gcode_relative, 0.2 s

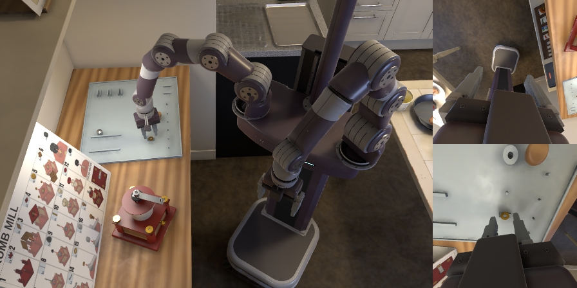R 170 -597 50, 0 -1 -100, -80 59 -1, 36. L 345 56 336, 0 0 -100, 0 -100 0, 94. Base. Camera 906 199 1292, -53 -33 -78, -53 85 0

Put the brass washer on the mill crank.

T1 G91 G1 X1.1 Y0.5 Z-14.1
